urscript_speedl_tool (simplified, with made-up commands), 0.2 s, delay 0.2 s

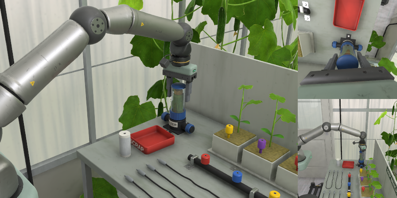R 107 521 1179, 0 100 0, -81 0 58, 62. Base. Camera 653, 0 41 91, 100 0 0

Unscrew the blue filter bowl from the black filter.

speedl(in_tool([0.002, 0.000, 0.003, 0.00, -0.01, 1.98]), a=5)
rq_move(111)
set_base([0.000, 0.000, 0.00])
